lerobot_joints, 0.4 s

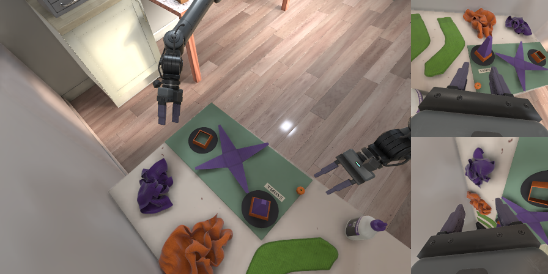R joints -2 22 -14 88 -28 -24 -55, 523 -192 230, 64 40 -66, -68 -10 -72, 70. L joints -37 24 12 98 -28 0 -163, 332 353 205, 75 -30 -59, -35 -94 4, 48. Torso joints 786. Base. Camera 677 277 892, -26 -41 -87, -71 70 -11
{"right_j1.pos": -1.6, "right_j2.pos": 22.3, "right_j3.pos": -13.9, "right_j4.pos": 87.6, "right_j5.pos": -28.4, "right_j6.pos": -23.9, "right_j7.pos": -55.0, "right_grip.pos": 74, "left_j1.pos": -37.4, "left_j2.pos": 24.5, "left_j3.pos": 11.6, "left_j4.pos": 97.6, "left_j5.pos": -28.0, "left_j6.pos": -0.4, "left_j7.pos": -163.4, "left_grip.pos": 51, "t1.pos": 786.3, "forward.pos": 0.0, "left.pos": 0.0, "turn_left.pos": 0.0}

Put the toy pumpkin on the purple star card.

{"right_j1.pos": 8.5, "right_j2.pos": 21.6, "right_j3.pos": -26.1, "right_j4.pos": 76.5, "right_j5.pos": -37.6, "right_j6.pos": -10.5, "right_j7.pos": -76.3, "right_grip.pos": 74, "left_j1.pos": -40.7, "left_j2.pos": 28.3, "left_j3.pos": 4.2, "left_j4.pos": 97.2, "left_j5.pos": -18.2, "left_j6.pos": 4.6, "left_j7.pos": -163.8, "left_grip.pos": 51, "t1.pos": 786.6, "forward.pos": 0.0, "left.pos": 0.0, "turn_left.pos": 0.0}
